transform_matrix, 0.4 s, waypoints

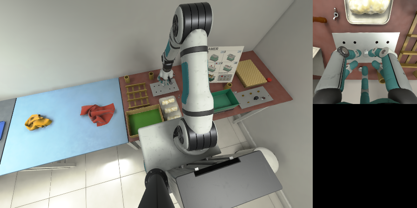R 555 -59 106, 0 0 -100, 81 58 0, 39, tips 0 -28 147, 26 -9 146, 16 22 146, -16 22 146, -26 -8 146. Base. Camera 2 170 936, 41 -12 -90, -27 -96 0
matrix: -0.583 0.813 0.003 0.555 0.813 0.583 0.002 -0.059 0.000 0.003 -1.000 0.106; gripper: 0.039; thumb: 0.000 -0.028 0.147; index: 0.026 -0.009 0.146; middle: 0.016 0.022 0.146; ring: -0.016 0.022 0.146; little: -0.026 -0.008 0.146
base: 0.000 0.000 0.000

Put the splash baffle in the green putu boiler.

matrix: -0.586 0.810 0.002 0.556 0.810 0.586 -0.003 -0.057 -0.004 0.000 -1.000 0.094; gripper: 0.033; thumb: 0.000 -0.024 0.147; index: 0.023 -0.007 0.146; middle: 0.014 0.019 0.146; ring: -0.014 0.019 0.146; little: -0.023 -0.007 0.146
